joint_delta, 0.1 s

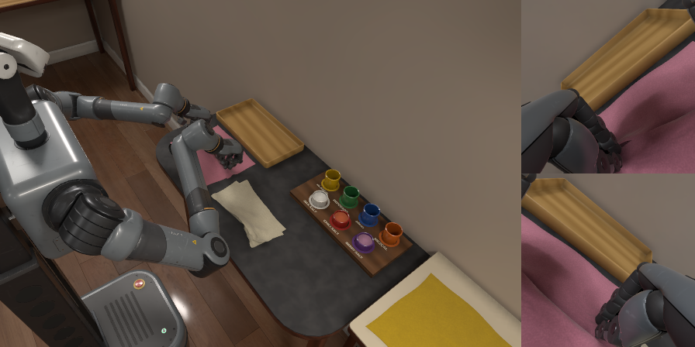R joints 40 24 -57 110 13 -92 70, 539 20 30, -1 1 -100, 100 0 -1, 0, tips 17 37 124, 24 49 124, 6 47 125, -13 40 67. L joints 18 52 -34 125 25 -78 54, 541 198 30, 0 0 -100, -100 0 0, 0, tips 17 -32 122, 23 -44 123, 6 -43 122, -13 -41 58. Torso joints 597. Base. Camera 78 -755 965, 42 53 -74, 82 -58 4

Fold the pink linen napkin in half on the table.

R511497512504512485493500t500508499i499499500m500500500r500500500 L518509505508521485503500t501493498i499503499m500502499r500499499 B500500500
